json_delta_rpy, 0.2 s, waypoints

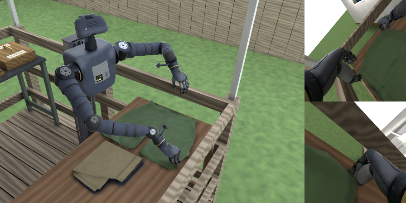R 756 -58 38, 31 3 -95, 95 9 31, 0, tips 21 44 80, 17 47 124, 6 44 75, -10 40 66, -22 38 60. L 516 272 245, 9 -2 -100, -97 25 -9, 50, tips 15 -14 124, 21 -79 125, 4 -80 126, -12 -80 122, -27 -81 109. Base. Camera 1307 -970 1224, -51 63 -59, 77 64 2

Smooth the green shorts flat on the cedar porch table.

{"right": {"position": {"x": 0.2, "y": 0.1, "z": -6.2}, "thumb": {"thumb_x": 0.0, "thumb_y": 0.1, "thumb_z": -0.3}, "index": {"index_x": -0.5, "index_y": 1.2, "index_z": -0.2}, "middle": {"middle_x": 0.0, "middle_y": -0.4, "middle_z": -0.5}, "ring": {"ring_x": 0.0, "ring_y": 0.2, "ring_z": 0.0}, "little": {"little_x": 0.1, "little_y": 0.0, "little_z": -0.1}}, "left": {"position": {"x": -0.1, "y": -0.2, "z": 0.1}, "thumb": {"thumb_x": 0.1, "thumb_y": 0.2, "thumb_z": 0.0}, "index": {"index_x": 0.0, "index_y": 0.5, "index_z": 0.0}, "middle": {"middle_x": 0.0, "middle_y": 0.7, "middle_z": 0.0}, "ring": {"ring_x": 0.0, "ring_y": -0.2, "ring_z": 0.0}}, "base": {"forward": 0.1, "left": 0.0, "turn_left": 0.0}}
